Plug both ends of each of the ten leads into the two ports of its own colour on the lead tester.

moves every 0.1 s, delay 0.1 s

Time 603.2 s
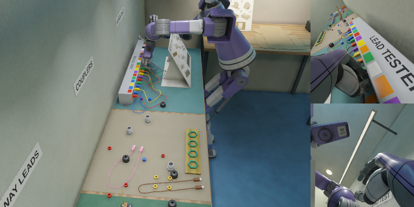C537 R499674721504497400504400504022t515528624i524566625m506565625r490540566e561704749 L480728663488599501508500600007t513465625i524444625m507443626r490457556e509646627

hold
L494500499
Le500496500
hold
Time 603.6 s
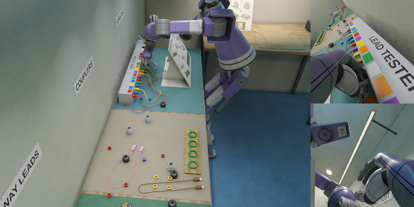C537 R499674721504497400504400504022t515528624i524566625m506565625r490540566e561704749 L480728663488599501508500600007t513466625i524444625m507443625r490457556e509646627

hold
hold
L495500500500500500500
L495500500500500498500
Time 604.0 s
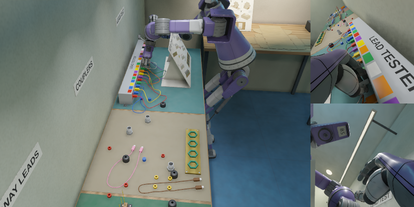C537 R499674721504497400504400504022t515528624i524566625m506565625r490540566e561704749 L480728663488599501508500600007t513466625i524444625m507443625r490457556e509645627

L494499500500500494500
L493498500500500492500
L493498500499501493500
L494498500499501495500
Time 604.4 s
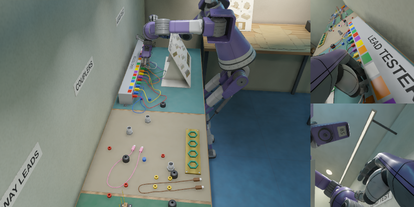C537 R499674721504497400504400504022t515528624i524566625m506565625r490540566e561704749 L479727663498600500508501600007t512466625i524444625m507443626r490457556e509646628

hold
hold
hold
L494500501t505475490i497512496m498513494
L492499501t506471488i497514495m498514493
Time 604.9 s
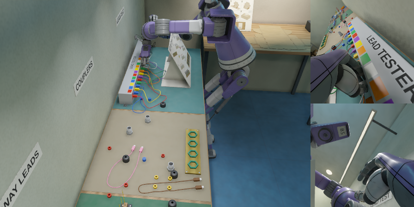C537 R499674721504497400504400504022t515528624i524566625m506565625r490540566e561704749 L479727663501600499509501600007t512465624i524444625m507443626r490457556e510647629

L491499502t506470487i497514494
L490499502m499515493
L490500502i497515494
L491500502501500501500
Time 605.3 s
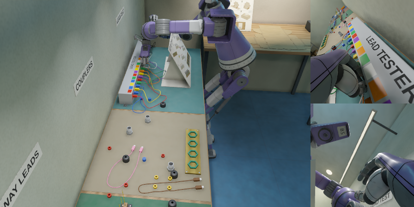C537 R499674721504497400504400504022t515528624i524566625m506565625r490540566e561704749 L478727663501600499508501600006t510465624i523444626m505442626r490457556e510647630

L491500501
hold
Lt509471488m501516492
L493500501t508479492i500510495m501511494r500501502
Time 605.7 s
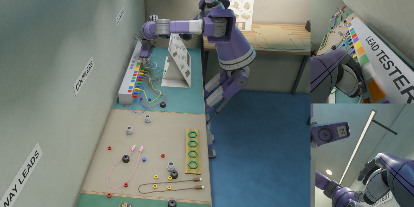C537 R499674721504497400504400504022t515528624i524566625m506565625r490540566e561704749 L478727663501600499508501600006t509464624i522444626m504442626r490457556e510647630

L495500501t507494498i501500498m501502497r500501505
L498500501t506505500i502493499m501494499r500502509
L501500500t505506501i501492500m501494500r500502508
L504501498500502500500t504507500i501493500m501494500r500501505
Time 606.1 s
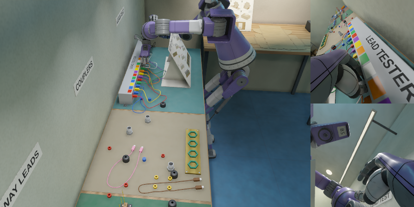C537 R498674721504496400504400504022t515528624i524566625m506565625r490540566e561704749 L478727664500600499508501600014t514468624i523439625m506438625r490459564e510647630

L508502498t501504500i501494500r500500502
L509503499500502500500t500501500m500499500r500500501
L506502499i501499500
Li500501501m500500501
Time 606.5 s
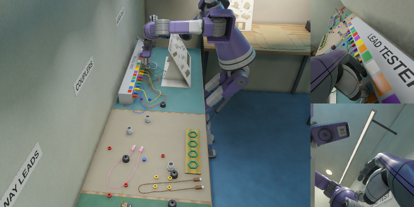C537 R498674721504497400504400504022t515528624i524566625m506565625r490540566e561704749 L481728663500600499511501599022t515471624i524433625m506435625r490460566e509647628

L501500500
hold
Li500502500
hold
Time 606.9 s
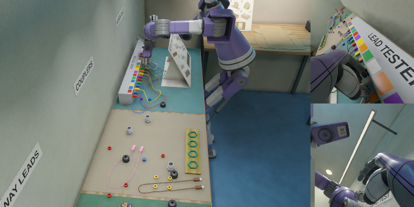C537 R498674721504497400504400504022t515528624i524566625m506565625r490540566e561704749 L482728663500600499511501599020t515471624i524436626m506435626r490460566e509647628

hold
L502501500501501500500m500501500
L503501500
L502500500501500500500
hold
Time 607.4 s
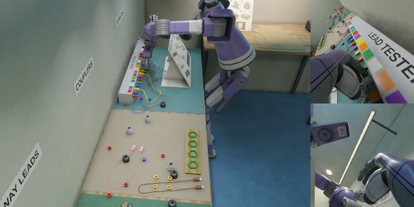C537 R498674721504497400504400504022t515528624i524566625m506565625r490540566e561704749 L482728663500600500511500599020t515471624i524436626m506436626r490460566e509646627

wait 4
L500500499
hold
L500500499m500499500
hold
hold
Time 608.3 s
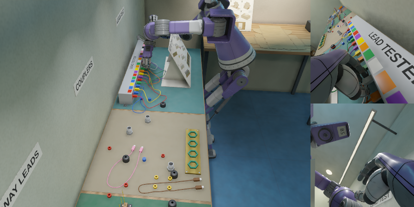C537 R498674721504497400504400504022t515528624i524566625m506565625r490540566e561704749 L482728663500600500511500599020t515471624i524436626m506436625r490460566e509646627

Lt503493500i497505500m498507500
Lt503491500m498509497
Li498505500m498510496
Lt503493500i499505500m500510495
Lt503492499i500506499m500508497
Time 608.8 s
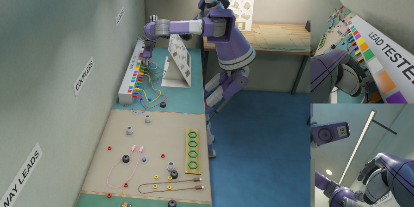C537 R498674721504497400504400504022t515528624i524566625m506565625r490540566e561704749 L482728663500600500511500599008t517465625i521440626m504445623r490460566e509646627

Lt504489498i500507499
Lt504486496i499508498
Li499508498
Lt503488496
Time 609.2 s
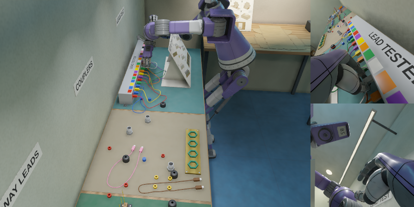C537 R498674721504497400504400504022t515528624i524566625m506565625r490540566e561704749 L482728663500600501511499599005t519465626i521442627m504447623r490460566e509646627

Lt503489496
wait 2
L499500500
L497500500
L495500500
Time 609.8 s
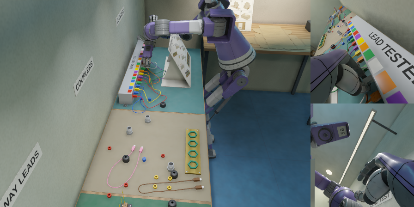C537 R498674721504497400504400504022t515528624i524566625m506565625r490540566e561704749 L482728663500600500511500599005t519466625i521442627m504448623r490460566e509646627

L492500501
L489499501
L487499501e500498506
L487499501
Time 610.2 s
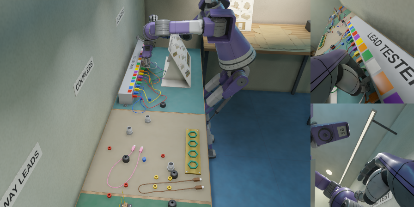C537 R499674721504497400504400504022t515528624i524566625m506565625r490540566e561704749 L481728663501600500511500599006t518466625i521442627m504448622r490460566e509647628

L487499501t501496499m501505497
L487499501t502493498m501509494
L488499501t503490497m501510494
Lt504486496m501507496
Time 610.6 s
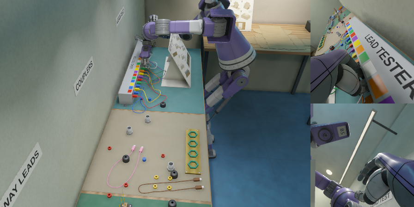C537 R499674721504497400504400504022t515528624i524566625m506565625r490540566e561704749 L479728663502600500511500599006t517466625i521443627m503448622r490460566e510647629

Lt505483495
Lt506481494
hold
Lt497500499i502501498m502497501
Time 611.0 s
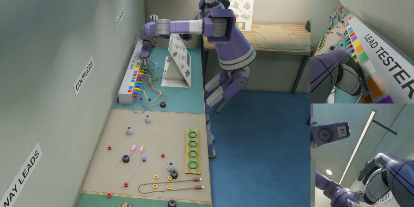C537 R499674721504497400504400504022t515528624i524566625m506565625r490540566e561704749 L479728663502600500511500599005t518464625i521441627m503446623r490460566e510647629

L491497500t496507499i502494498m503488503
L494497500t496508498i503493497m504486502
L500499499t497507499i503492498m504488501
L505498497t500502500i504494499m504490501
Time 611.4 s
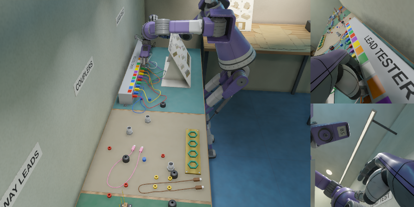C537 R498674721504497400504400504022t515528624i524566625m506565625r490540566e561704749 L479727664500600500511500599019t514471624i523437624m507437624r490460566e509646629

L507491496i503495500
L509482498i502497501
L509476500t501499500i499501501m500499500
L507476500i498503501m498505499e500482494
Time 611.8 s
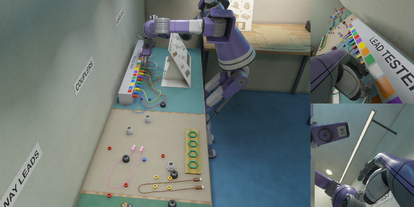C537 R498674721504497400504400504022t515528624i524566625m506565625r490540566e561704749 L482721663500600501511500599025t515471624i526432624m509429626r490460566e509642625

L504481500m497506499
L503487499i499502501m498505500
L502494500
hold
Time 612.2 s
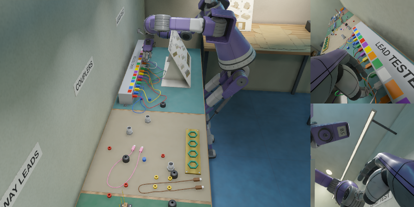C537 R498674721504497400504400504022t515528624i524566625m506565625r490540566e561704749 L483715662500600501511499599021t515471624i524435626m507435625r490460566e509638624

hold
hold
R500498502504502501500 L500496504500505500500t500501500i500499500m500499500
R500495505510504501500 L499492510500511500500
R501490509518507500500 L499485519500520500500
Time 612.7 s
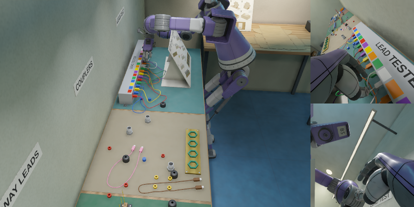C537 R498674721502500400504400500022t515528624i524566625m506565625r490540566e562703752 L483714664500600501516499599021t515471624i524435626m507435625r490460566e509637625

R501487512524510499500 L499480526499527500500
R500485513527513499500 L498476530499532501500e504478510
R500485514529513498500 L498476531499533501500e504479509
R500485513529513496500 L498476531500533501500e504480507
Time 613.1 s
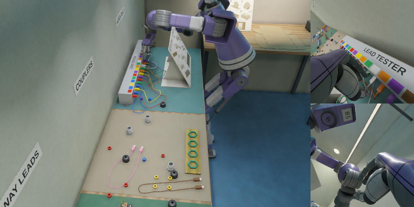C537 R498670726488534407500406466022t515528624i524566625m506565625r490540566e568696765 L482706674499600500552501586022t515472624i524434626m507435626r490460566e511629629

R499486512529513494500 L499477530500533500500e504481504
R499484511528513494500 L498474530500533501500
R499485511527513492500 L498477530500533501500
R499486511527513491500 L498477530500533501500
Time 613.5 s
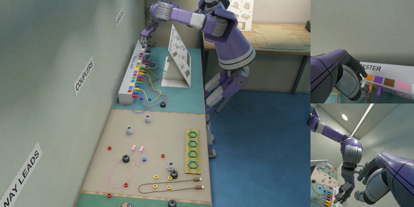C537 R497666732478569431484428432023t515528624i524566625m506565625r490540566e572682779 L482696687498600499585502552022t515472624i524434626m507435626r490460566e512622630

R498486511527513490500 L498475530501533500500
R497486511527513488500 L498475530501533500500e504486495
R497487511526513487500 L498478528501531501500
R497487511525512487500 L498483522500524501500
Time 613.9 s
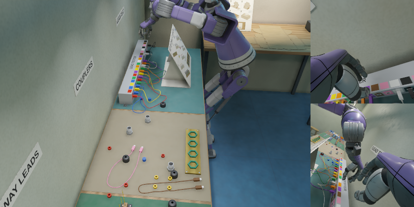C537 R496661738482593467461463416023t515528624i524566625m506565625r490540566e569666786 L481686699498600500600502508022t515472624i524434626m507435626r490460566e514617628

R496488510522511487500 L499488514500516500500
R496491507517509489500 L499495507501508500500
R498494504512507492500
R500497502506503496500 L500500500
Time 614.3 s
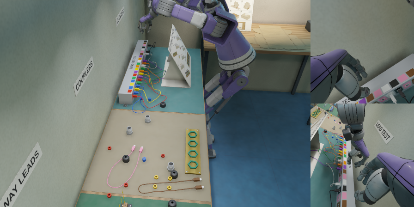C537 R495657743496600496445495417023t515528624i524566625m506566625r490540566e561656784 L481682705497600501599503488022t515472624i524434626m507435626r490460566e514617627

R500499501
hold
hold
B499500500
B491503502
